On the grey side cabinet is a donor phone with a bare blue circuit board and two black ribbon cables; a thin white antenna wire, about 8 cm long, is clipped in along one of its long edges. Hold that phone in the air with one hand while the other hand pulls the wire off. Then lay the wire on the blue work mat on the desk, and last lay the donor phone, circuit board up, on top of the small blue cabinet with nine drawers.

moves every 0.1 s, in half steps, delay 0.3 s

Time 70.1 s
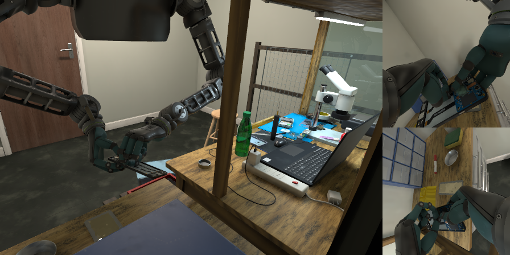C523 R457587392594522475467568434000t521543623i520557626m503550624r489544618e361512380 L460586383469578445537563569000t517460606i519448608m507456569r490460562e533546500

hold
hold
Lt501496498i501504498
hold
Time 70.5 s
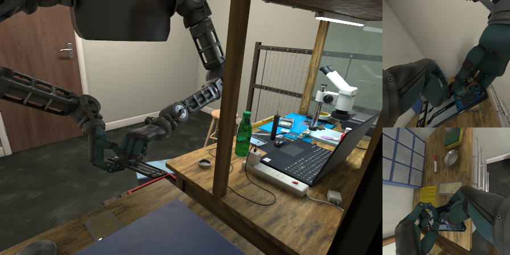C523 R457587392594522475467568434000t521543623i520557626m503550624r489544618e361512380 L460586384470578445537563569000t517460606i519448608m507456569r490460562e533546500

hold
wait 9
L501500502497498499500
L501498502495498496500
L499496503494498494500
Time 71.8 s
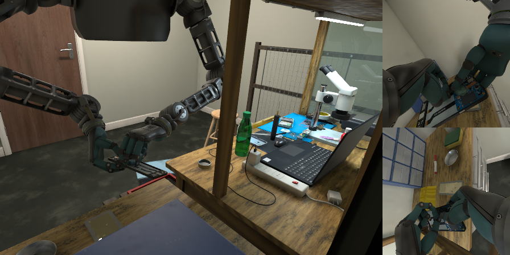C523 R457587392594522475467568434000t521543623i520557626m503550624r489544618e361512380 L460586384470578445537563569000t517459606i519448608m507456569r490460562e533546500

L501494502493496493500
L501494502493496493500
L499494503493496493500t501496498i501505497r500499499
L501492502493496493500t501495497m500500499
